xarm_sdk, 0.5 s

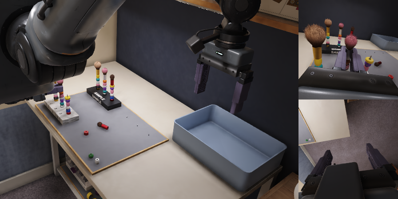R 345 -408 485, 0 0 -100, 0 -100 0, 94. L 317 424 140, 98 -20 1, -20 -98 0, 16. Base. Camera -151 -746 792, 57 66 -49, 78 -62 7
right.set_servo_cartesian([344.5, -408.3, 484.7, -180.0, 0.0, 0.0])
right.set_gripper_position(850)
left.set_servo_cartesian([317.2, 423.6, 140.0, -29.9, -89.5, -161.6])
left.set_gripper_position(146)
base.move(0.0, 0.0, 0.0)

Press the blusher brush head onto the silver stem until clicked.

right.set_servo_cartesian([344.4, -408.6, 485.2, -180.0, 0.0, 0.0])
left.set_servo_cartesian([316.7, 423.5, 144.2, -162.7, -89.7, -28.9])
left.set_gripper_position(1)
base.move(0.0, 0.2, 0.0)
